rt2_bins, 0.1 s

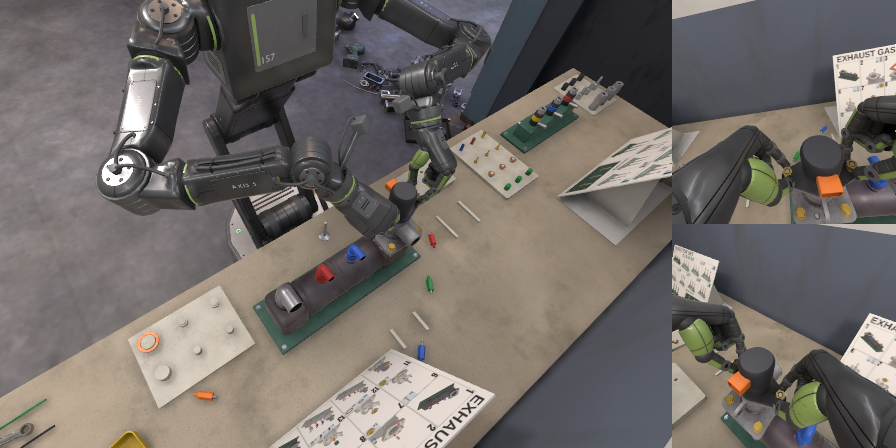R 523 -43 214, -14 41 -90, 96 28 -1, 1, tips 15 35 124, 16 59 125, 7 44 67, -10 40 59, -21 39 54. L 520 58 214, 12 -42 -90, -96 -28 0, 2, tips 14 -34 124, 16 -58 126, 6 -44 68, -9 -40 60, -21 -40 54. Base. Camera 769 -378 821, -40 35 -85, 58 81 6

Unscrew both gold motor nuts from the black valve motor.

0 128 128 128 129 126 139 255 127 126 128 127 131 129 128 128 128 129 128 129 128 128 128 128 128 129 128 128 139 255 128 131 128 128 124 129 128 128 128 128 128 128 128 128 128 128 128 128
